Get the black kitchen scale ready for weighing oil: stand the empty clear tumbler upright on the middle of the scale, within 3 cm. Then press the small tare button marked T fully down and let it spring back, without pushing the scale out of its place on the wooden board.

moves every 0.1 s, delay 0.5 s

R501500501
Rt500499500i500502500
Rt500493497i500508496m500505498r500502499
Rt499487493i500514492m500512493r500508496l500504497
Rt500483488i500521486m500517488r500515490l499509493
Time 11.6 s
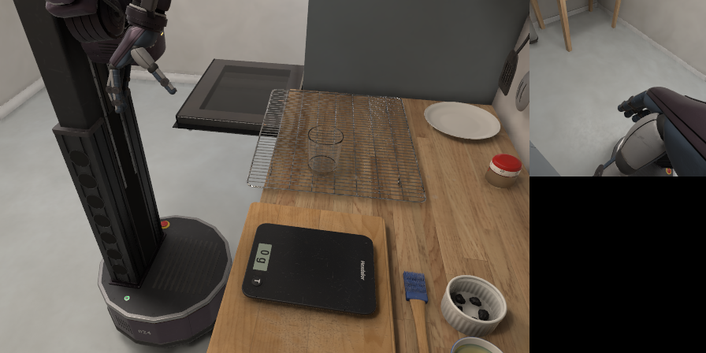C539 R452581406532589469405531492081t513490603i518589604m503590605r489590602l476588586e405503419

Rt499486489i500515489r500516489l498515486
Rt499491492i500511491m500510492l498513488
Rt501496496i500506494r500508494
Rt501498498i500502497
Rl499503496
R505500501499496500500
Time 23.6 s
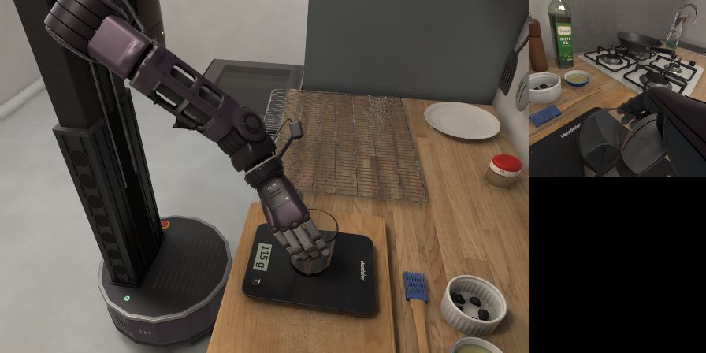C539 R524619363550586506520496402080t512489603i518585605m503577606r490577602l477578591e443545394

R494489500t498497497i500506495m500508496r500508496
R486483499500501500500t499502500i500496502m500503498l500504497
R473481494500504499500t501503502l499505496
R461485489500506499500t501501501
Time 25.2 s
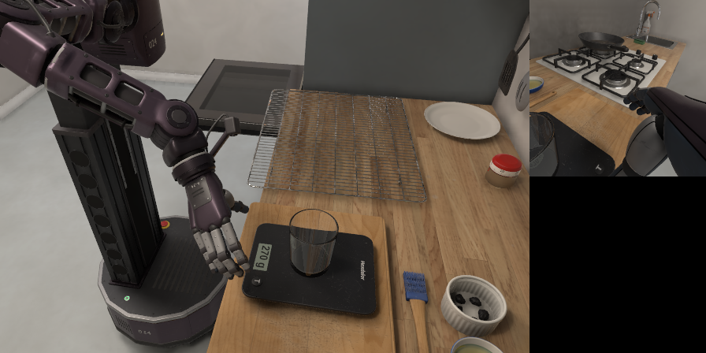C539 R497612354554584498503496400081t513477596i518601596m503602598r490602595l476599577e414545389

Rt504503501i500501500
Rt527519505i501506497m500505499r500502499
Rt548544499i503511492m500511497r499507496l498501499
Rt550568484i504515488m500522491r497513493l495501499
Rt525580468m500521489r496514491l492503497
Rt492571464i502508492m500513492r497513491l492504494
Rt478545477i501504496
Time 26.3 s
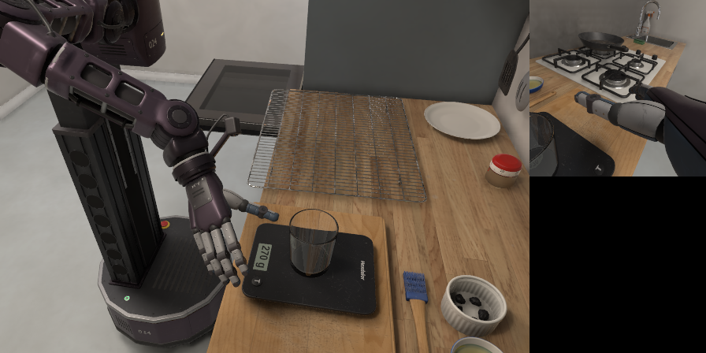C539 R497612354554584498503496400044t569566572i522618584m503626588r486618586l469601575e414545389

Rt476464503i498440507m502430464r505424469l513434485
Rt475468496i501461498m502467461r505454459l511452467
Rt482478496i501486497m501493480r502487471l508481469
Rt492490497i500497499m500499493l503497486
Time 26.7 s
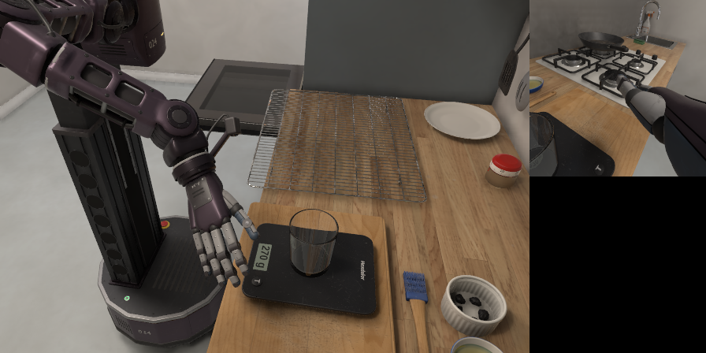C539 R497612354554584498503496400011t549580568i517601598m503606601r486609593l467598577e414545389

Rt495497497r500499495l501500495
R501506501t497499498m500500499r500500496l500500496
R504518501
R505531501
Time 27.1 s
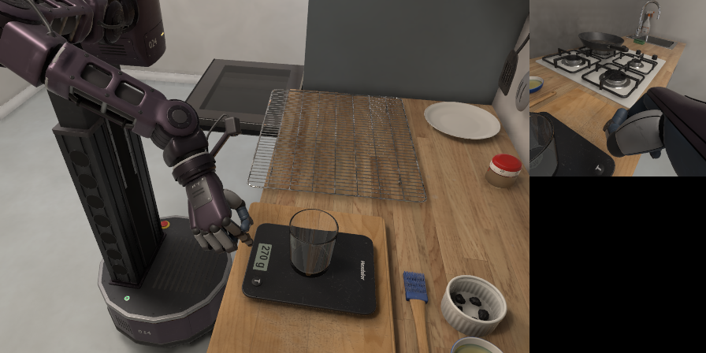C539 R497612354554584498503496400000t526545572i515540605m505537566r491534564l480533560e414545389

R505537500t499500498e504536494
R504539499499501500500e516521497
R504536500
R504532502500500500500t499500499
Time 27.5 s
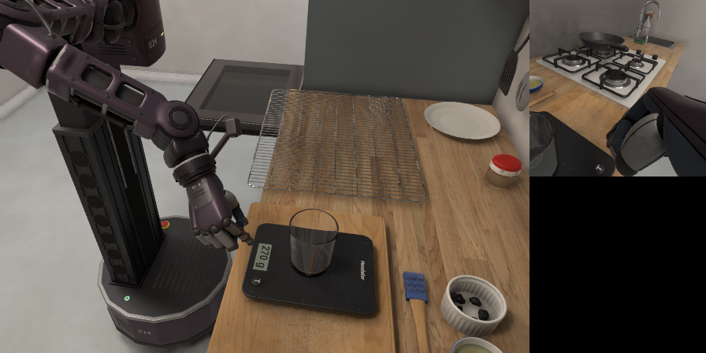C539 R498614354554584498503496400000t520537570i515540605m505537562r492533557l481533551e414546389

R502526502
R500519502
R499510502
R499504501
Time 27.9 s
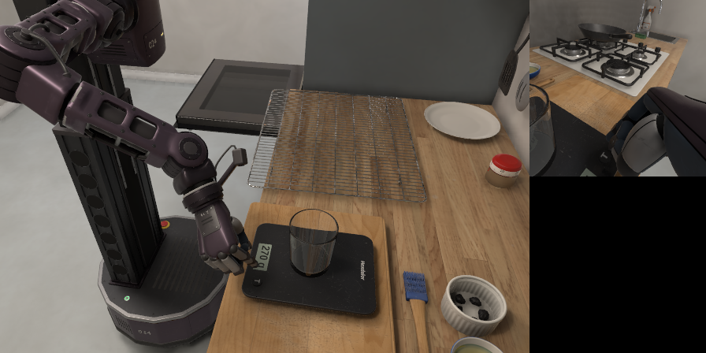C539 R499628353553584497503495400000t518537569i515539604m505537562r492534556l481533550e417557387

R499504501
Ri499502501
hold
R499500501
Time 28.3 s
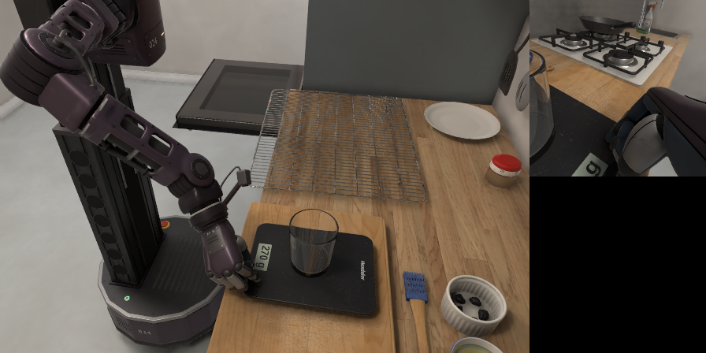C539 R501637353554584497503495400000t518537568i515539604m505537562r492534556l481533550e425559387

R499492501
R498483501
R495477501
R493476502i500499500e473510498
R491475499499501499500e458538500
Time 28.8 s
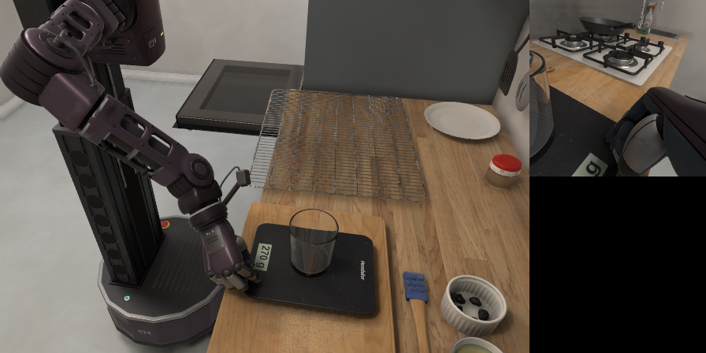C539 R501637353554584497503495400000t518537568i515539604m505537562r492534556l481533550e425559387

R492477502499500499500e455567505
R490477504500499499500
R487474505501499498500
R482470502500500498500
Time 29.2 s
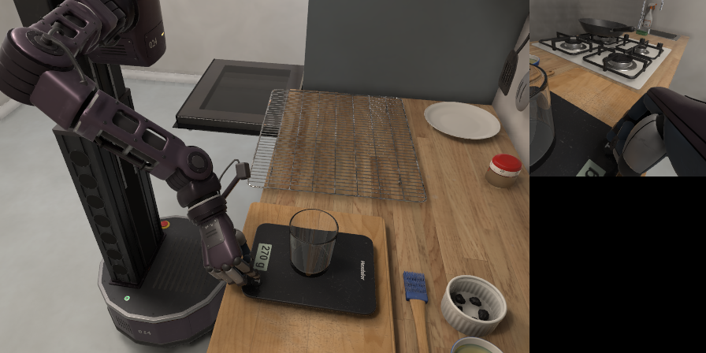C539 R500632353553584498503495400000t518537568i514541605m505537562r492534556l481533550e421558387

R479464502
R478463502499500498500
R480467501
R486477501500500498500
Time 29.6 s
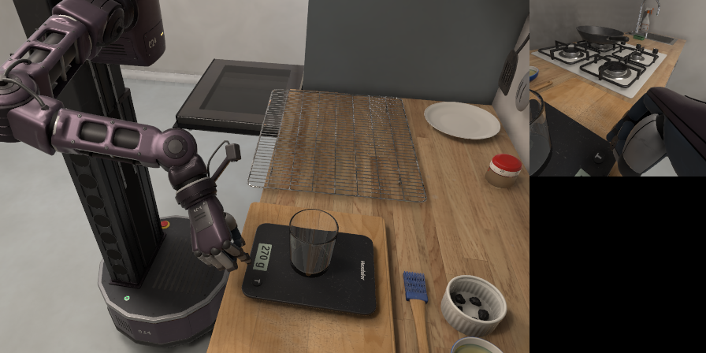C539 R497623354554584498503495400000t518537568i515539604m505537562r492534556l481533550e406577388

R493487501
hold
hold
hold
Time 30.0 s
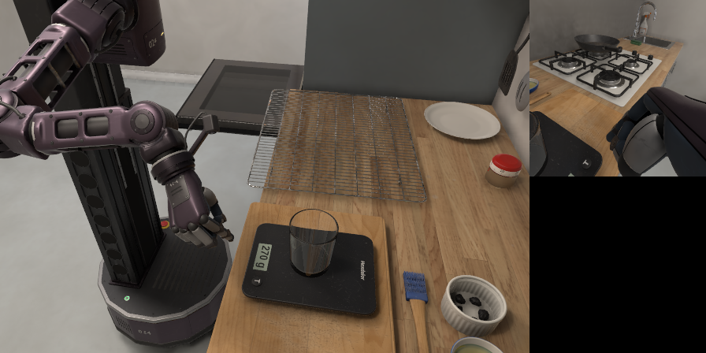C539 R489610354556583498503495400000t518537568i515539604m505537562r492534556l481533550e397586392

hold
hold
R501500502
R502500502
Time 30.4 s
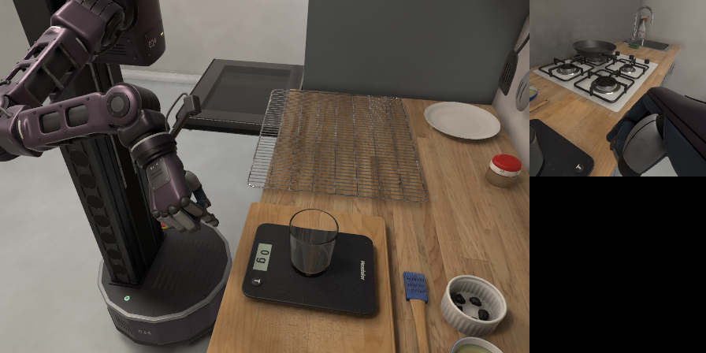C539 R485604354558582498503495400000t518537568i515539604m505537562r492534556l481533550e395588393

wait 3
Ri500502501
Rt500500509i499511503m500500505r500500501
Rt498490528i500527504m499506522r500500515l501498507
Rt496468536i501536502m498527538r499513537l500503527
